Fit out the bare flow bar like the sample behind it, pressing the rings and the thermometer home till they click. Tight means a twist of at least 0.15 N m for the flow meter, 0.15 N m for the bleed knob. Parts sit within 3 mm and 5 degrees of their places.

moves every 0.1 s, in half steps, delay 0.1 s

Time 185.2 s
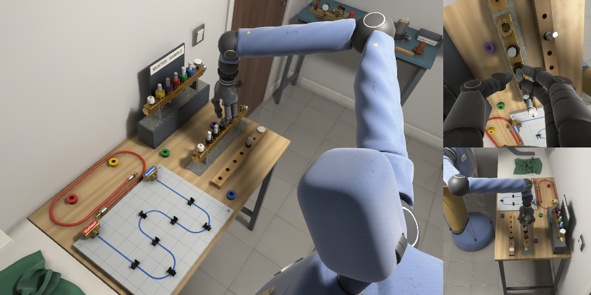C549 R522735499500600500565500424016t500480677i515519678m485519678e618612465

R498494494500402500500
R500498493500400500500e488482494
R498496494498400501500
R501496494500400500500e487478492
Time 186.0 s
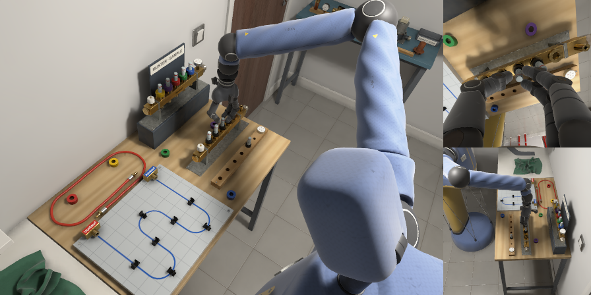C549 R521735498500600500580500560016t500480677i515519678m485519678e614601461

R502496496500408500500e490490497
R502498496500440500500
R500496497500478500500
R500496497
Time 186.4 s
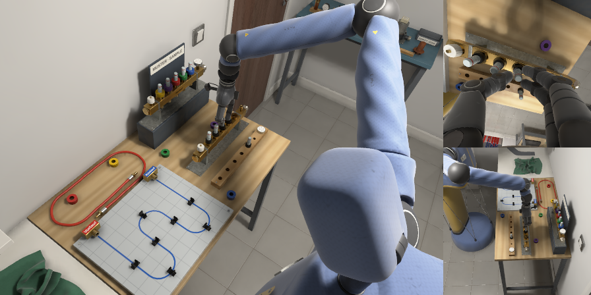C549 R522735498500600500533500594016t500480677i515519678m485519678e612597460

hold
Rt500503500i500496500m500497500
R499496496500502500500t500505500i500495500m500495500e500516507
Rt500505500i500494500m500495500e504524509
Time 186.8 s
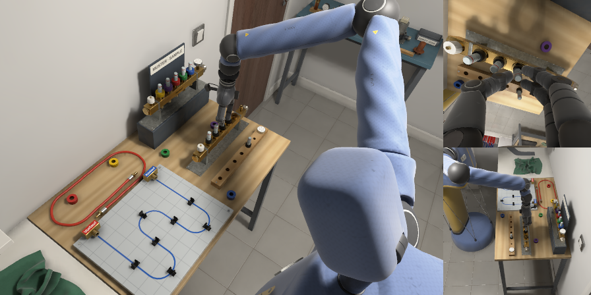C549 R522735498500600500529500596013t500481677i515517678m485517678e612597460

R500498497500502500500t500505500i500494500m500495500
R500498497500504500500t500501500i500494500m500495500
R499496498500506500500i500494500m500495500
R499498498500508500500t500504499i500498499m500498499
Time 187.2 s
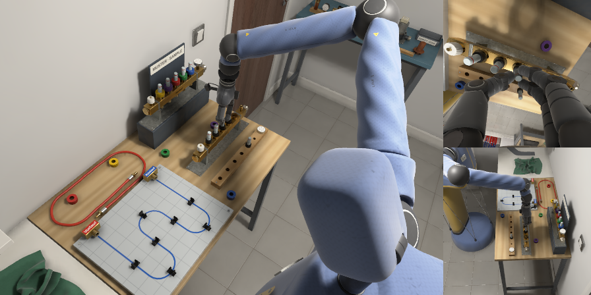C549 R522735497500600500531500595005t500484677i515510679m485513679e614599460

R499498496500512500500t500510496i500496497m500495497
R499498496500520500500t500512495i500495497m500494497
R499498498502542499500m500493497
R497496500502566499500t500510496i500493497m500492497
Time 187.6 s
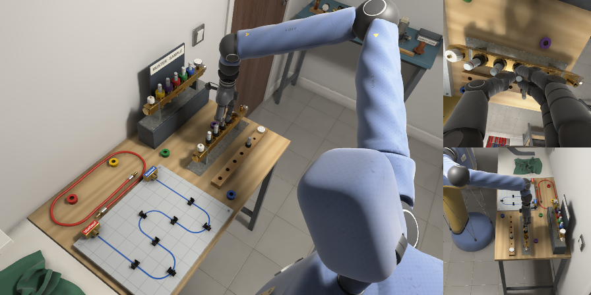C549 R522735497500600500544500590001t500486676i515509677m485512678e614600461

R497496500501586502500t500512495i500493497m500492497
R497496500501596502500t500513494i500491496m500490496e508528511
R498496501500598500500
R498496501500598500500
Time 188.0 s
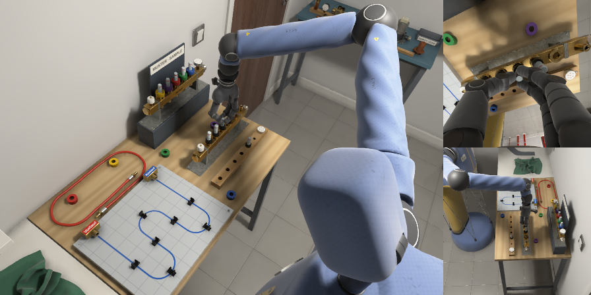C549 R522735498500600500589500545000t500487676i515508677m485511678e616605463

R498496501502600499500e506526508
R500496500502600499500
R500496500500598500500
R500496500501598502500e506524508
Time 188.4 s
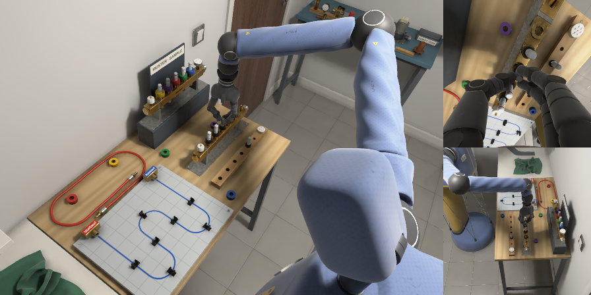C549 R522735499500600500596500472000t500487676i515508677m485511677e618610464

R502496499503600500500
R500496497502600499500
R500496497500598500500e505524506
R502496496500596500500
